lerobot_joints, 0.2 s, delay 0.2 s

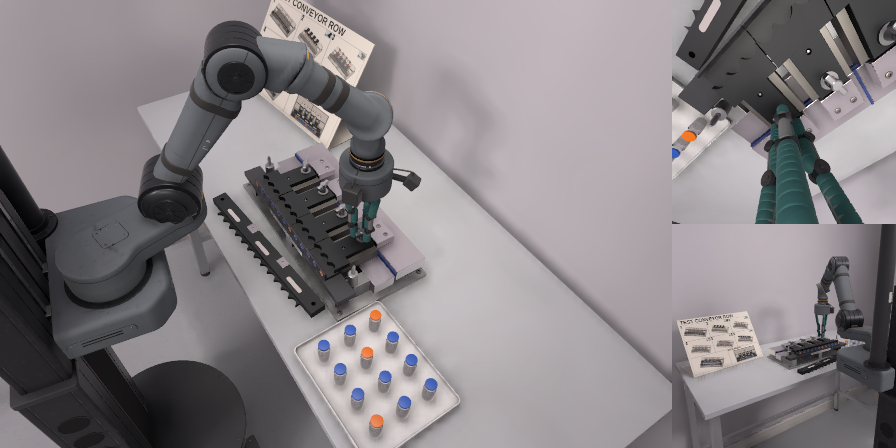R joints -20 36 24 104 -16 60 138, 550 -45 925, 1 0 -100, -17 99 -1, 18. Torso joints 709. Base. Camera 209 -660 1746, 27 60 -75, 92 -40 1
{"j1.pos": -20.2, "j2.pos": 36.3, "j3.pos": 23.6, "j4.pos": 104.0, "j5.pos": -16.4, "j6.pos": 60.5, "j7.pos": 138.1, "grip.pos": 14, "t1.pos": 708.9, "forward.pos": 0.0, "left.pos": 0.0, "turn_left.pos": 0.0}

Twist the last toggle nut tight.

{"j1.pos": -20.1, "j2.pos": 36.2, "j3.pos": 23.9, "j4.pos": 103.8, "j5.pos": -16.5, "j6.pos": 61.0, "j7.pos": 138.8, "grip.pos": 26, "t1.pos": 708.8, "forward.pos": 0.1, "left.pos": 0.0, "turn_left.pos": 0.0}
